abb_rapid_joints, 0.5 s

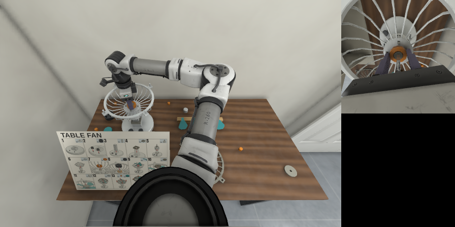R joints 28 97 -92 102 -83 87 -31, 704 199 200, 0 0 -100, 97 26 0, 45. Torso joints 673. Base. Head 0 52. Camera 246 0 698, 62 0 -78, 0 -100 0
MoveAbsJ [28.2,97.5,-91.6,102.5,-82.9,86.8,-31.0], vmax, fine, tool0;
g_MoveTo 44.5;
Set_torso [672.6];
Set_base [0.0,0.0,0.0];
Set_head [0.0,51.6];

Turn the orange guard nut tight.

MoveAbsJ [28.0,99.6,-93.3,102.3,-81.1,84.8,29.5], vmax, fine, tool0;
g_MoveTo 34.7;
Set_base [0.1,0.1,0.0];
Set_head [-0.2,51.4];
